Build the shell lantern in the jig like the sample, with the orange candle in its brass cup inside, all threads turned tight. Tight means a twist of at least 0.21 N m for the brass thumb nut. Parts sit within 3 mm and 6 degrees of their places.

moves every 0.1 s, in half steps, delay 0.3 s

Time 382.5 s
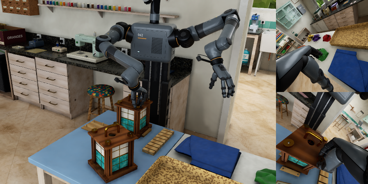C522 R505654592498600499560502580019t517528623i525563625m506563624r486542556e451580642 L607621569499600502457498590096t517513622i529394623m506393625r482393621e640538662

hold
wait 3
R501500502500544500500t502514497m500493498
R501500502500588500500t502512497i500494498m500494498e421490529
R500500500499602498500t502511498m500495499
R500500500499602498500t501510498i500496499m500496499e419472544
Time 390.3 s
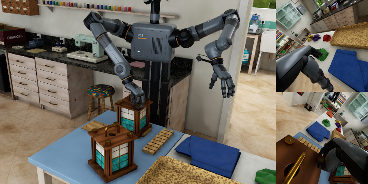C522 R505655592499600502582502443019t516529623i525565624m506562623r486542557e435550652 L607621569499600502457498590096t517513622i529394623m506393625r482393621e640539662

R505502506500582500500t505514496i499491497m500497499e465596520
R504500505500598500500t505515496i499490497m500495499e494580505
R503500503498604501500e521560484
R505500502498606501500t504515496i499489497
R505500502498606501500e557544461
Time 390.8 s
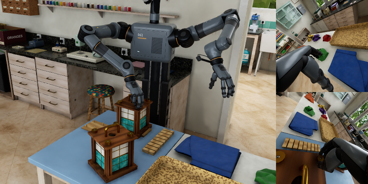C522 R505655592499600503542503409018t517530623i525566624m506562623r486542556e423569658 L607621569499600502457498590096t517513622i529394623m506393625r482393621e640538662

R504500500498606501500
R504500500498604501500t503514496i499490498m500497499e575540462
R504500500499570503500t503513497i499491498m500498499
R504500500499526503500t503512497
Rt503511497i499493498m500498499
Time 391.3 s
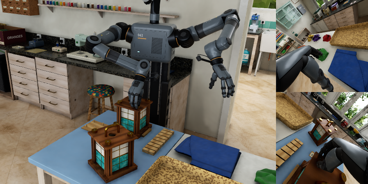C522 R505655592502600502445503416018t517529623i525565624m506561623r486542556e434584651 L607621569499600501457498590096t517513622i529394623m506393625r482393621e640539662

R502500499500500500500t503510498m500499500
Rt503509498i499494499
Rt503506499i499495499
R504500498498498501500t501503500i500498500m500499500
R504502498497494503500t500500499i500500499m500500499
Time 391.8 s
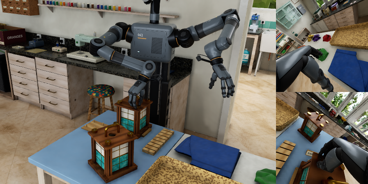C522 R505654592502600502428502430019t516529623i525566625m506562623r486542556e441587648 L607621569499600501457498590096t517513622i529394623m506393625r482393621e640538662

R502502499497462503500t500499500i500501500m500501500
R502502499498422501500t500499500i500502500m500502500e448464521
R502500499500402500500t500498500i500502500m500502500
R501498502502394499500t500497500i500503500m500503500
R499498503502394499500m500503500e443456539
R500498500502394499500
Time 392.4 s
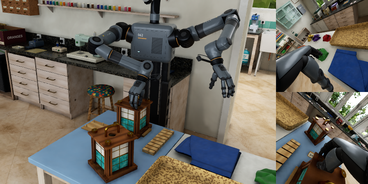C522 R505655592500600500452500412023t516527624i525567625m506564623r486542556e436583650 L607621569499600502457498590096t517513622i529394623m506393625r482393621e640539662

R501500502503394501500r500499502e482436515
R501502502502396499500m500501500r500499504
R499498498501422497500
R500496496499454498500e548418476
R502500499502470499500r500499503
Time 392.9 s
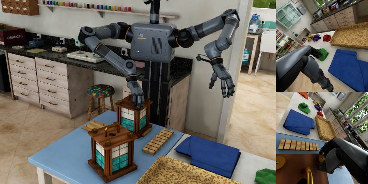C522 R505655592498600501550502413029t516524624i526570625m506568624r486542557e424569658 L607621569499600501457498590096t517513622i529394623m506393625r482393621e640538662

R505502502502474499500m500501501r500499504
R504500498500476500500r500499505
R496496495498478501500e657416477
R493490490498470501500e582470491
R497496499501456502500r500500501e509514491
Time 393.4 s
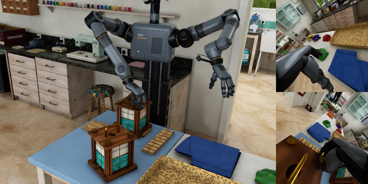C522 R506655593499600501585501448029t516524624i526570625m506569624r487541562e440545651 L607621569499600501457498590096t517513622i529394623m506393625r482393621e640538662

R495500504503450501500r500500501e482532489
R495504502502448499500t500502500e483538488
R498504501502432499500e501544482
R504500500503410501500e513558476
R505500502501398502500e514574474
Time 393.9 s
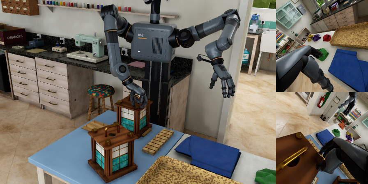C522 R506654592498600499598502480031t516523624i526570625m506570625r487540566e459538646 L608621569499600501457498590096t517513622i529394623m506393625r482393621e640538662

R503502501503394501500e517592475
R498502501503394501500e525598478
R497502499503396501500i500499500m500499500e537594485
R500502500501394502500t500503499i500498499e550584488
R503500501500394500500t501509498i500495499m500496499r500500499e553562496
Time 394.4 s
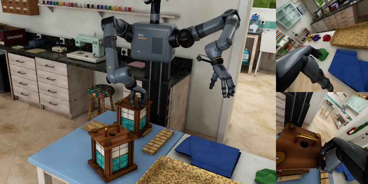C522 R506655592498600499580502560030t517523624i526570625m506570625r487540566e461555640 L608621569499600501457498590096t517513622i529394623m506393625r482393621e640538662

R503500501502424499500t500503500i500497500m500497500r500500501
R503500501502468499500t500499500i500497500m500496500
R501502502500520500500t500503500i500500501m500499500r500500501
R499502503499570498500t501517495i500494498m500493497r500500498
R498502501499598498500t503529490i499488496m500489495r500500497
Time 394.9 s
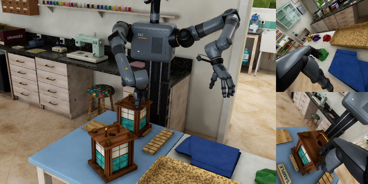C522 R505655592499600498500502600024t517527623i525567624m506567624r487540566e473573638 L608621569499600501457498590096t517513622i529394623m506393625r482393621e640538662

R498500501499606498500t504532487i499486495m500487494
R501500502498608496500t505530489m500487495r500500497
R502498504498608496500t505527490r500500497
R502498504497608497500t506526491i499488496
R501500502497608497500t506523492i499490497m500489496r500500497
